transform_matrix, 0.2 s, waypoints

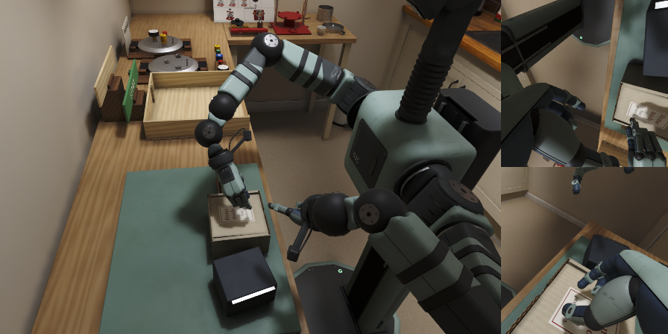R 418 -5 981, -45 0 -89, 0 100 0, 14, tips 12 21 104, 12 58 105, 5 37 62, -8 34 56. L 361 124 1077, 55 -73 -41, 73 16 67, 47, tips 12 2 104, 13 -80 105, 6 -36 63, -9 -34 55. Base. Camera 534 580 1619, -15 -74 -66, -99 16 5
right matrix: -0.894 -0.001 -0.448 0.418 0.000 1.000 -0.002 -0.005 0.448 -0.002 -0.894 0.981; gripper: 0.014; thumb: 0.012 0.021 0.104; index: 0.012 0.058 0.105; middle: 0.005 0.037 0.062; ring: -0.008 0.034 0.056
left matrix: 0.421 0.725 0.545 0.361 0.663 0.164 -0.730 0.124 -0.619 0.669 -0.412 1.077; gripper: 0.047; thumb: 0.012 0.002 0.104; index: 0.013 -0.080 0.105; middle: 0.006 -0.036 0.063; ring: -0.009 -0.034 0.055
base: 0.000 0.000 0.000

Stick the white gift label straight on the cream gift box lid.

right matrix: -0.896 0.007 -0.445 0.422 0.006 1.000 0.004 -0.046 0.445 0.001 -0.896 1.021; gripper: 0.027; thumb: 0.012 0.011 0.104; index: 0.012 0.068 0.105; middle: 0.005 0.037 0.063; ring: -0.008 0.034 0.055
left matrix: 0.425 0.721 0.547 0.361 0.663 0.163 -0.730 0.124 -0.616 0.674 -0.409 1.077; thumb: 0.012 0.001 0.104
